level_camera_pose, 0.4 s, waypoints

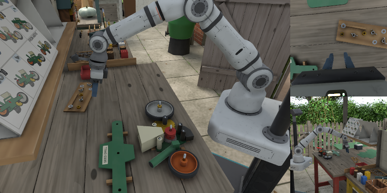R -224 464 705, -23 97 -5, -22 0 98, 34. Base. Camera 568, 0 57 82, 100 0 0
R444616426477597495478500598034 B500500500

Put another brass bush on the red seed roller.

R426624428473596494478500598034
